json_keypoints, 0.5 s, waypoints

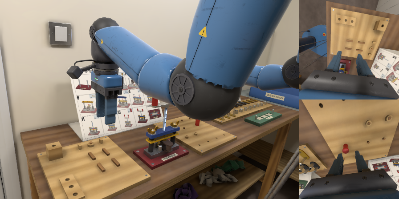R 544 -293 885, 26 -1 -97, 5 100 1, 38. L 482 215 984, 0 0 -100, 100 -3 0, 47. Base. Camera 2 450 1204, 74 -60 -30, -61 -79 7
{"right": {"points": [513.6, -292.2, 1001.2, 543.1, -321.9, 885.1, 545.9, -263.9, 885.5]}, "left": {"points": [482.8, 215.3, 1104.1, 515.8, 214.0, 983.9, 448.6, 215.8, 984.3]}, "base": [0.0, 0.0, 0.000]}

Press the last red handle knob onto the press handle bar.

{"right": {"points": [516.5, -302.2, 994.8, 546.3, -332.8, 879.0, 549.1, -274.8, 878.9]}, "left": {"points": [482.5, 215.7, 1104.1, 515.6, 214.3, 983.9, 448.3, 216.1, 984.3]}, "base": [0.0, -0.2, 0.000]}
